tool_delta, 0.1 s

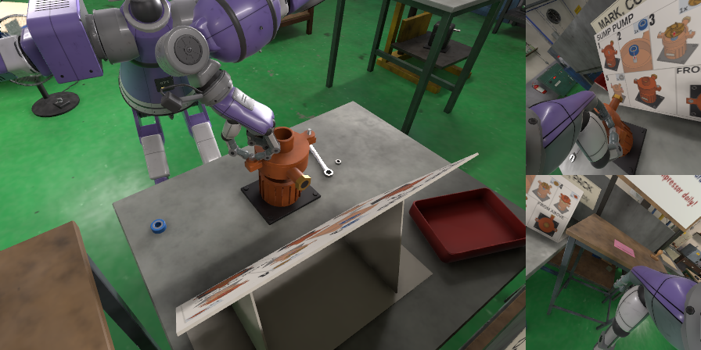R -568 333 357, 0 100 0, 36 0 -93, 96, tips 15 -12 123, 21 106 124, 4 106 125, -13 107 122. L -26 409 446, 0 100 0, -99 0 12, 3, tips 18 -33 106, 18 -59 109, 7 -44 65, -10 -41 58. Base. Camera 550, -1 71 70, 100 2 0

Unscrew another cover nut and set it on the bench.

R500500500 L500499500500500557504t500504501i500498500m500500501r500500500 B500500500
